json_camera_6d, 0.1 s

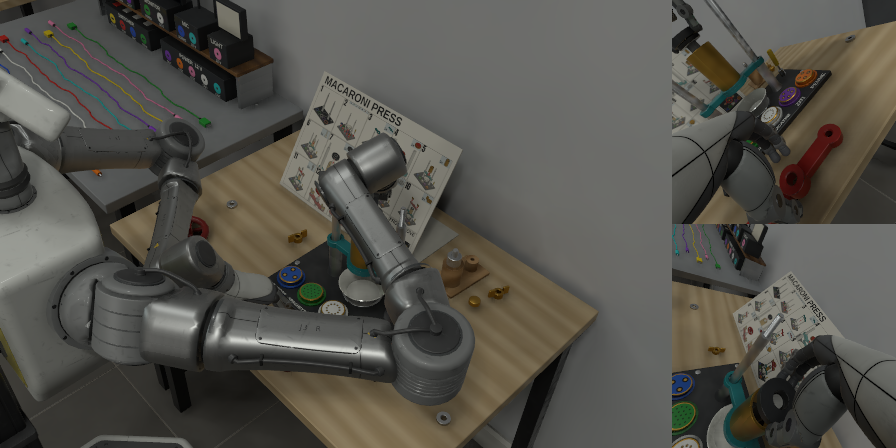R 61 -21 1328, -1 74 68, 12 -67 73, 51, tips 13 15 134, 26 82 135, 7 82 135, -11 47 60. L -149 201 1373, -2 74 67, -93 24 -29, 58, tips 13 -14 134, 26 -88 135, 6 -88 135, -11 -43 71. Base. Camera 1869, 2 -74 -67
{"right": {"position": [0.061, -0.021, 1.328], "rotation": [-0.993, -0.087, 0.078, 0.116, -0.672, 0.731], "gripper": 0.051, "thumb": [0.013, 0.015, 0.134], "index": [0.026, 0.082, 0.135], "middle": [0.007, 0.082, 0.135], "ring": [-0.011, 0.047, 0.060]}, "left": {"position": [-0.149, 0.201, 1.373], "rotation": [0.376, 0.625, -0.684, -0.926, 0.240, -0.291], "gripper": 0.058, "thumb": [0.013, -0.014, 0.134], "index": [0.026, -0.088, 0.135], "middle": [0.006, -0.088, 0.135], "ring": [-0.011, -0.043, 0.071]}, "base": [0.000, 0.000, 0.000]}

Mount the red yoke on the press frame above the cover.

{"right": {"position": [0.061, -0.010, 1.338], "rotation": [-0.993, -0.087, 0.078, 0.117, -0.672, 0.731], "gripper": 0.036, "thumb": [0.016, 0.038, 0.130], "index": [0.025, 0.070, 0.133], "middle": [0.007, 0.072, 0.133], "ring": [-0.011, 0.047, 0.061]}, "left": {"position": [-0.149, 0.213, 1.384], "rotation": [0.376, 0.624, -0.685, -0.926, 0.240, -0.290], "gripper": 0.050, "thumb": [0.014, -0.018, 0.134], "index": [0.026, -0.083, 0.135], "middle": [0.007, -0.083, 0.135], "ring": [-0.011, -0.044, 0.071]}, "base": [0.000, 0.000, 0.000]}
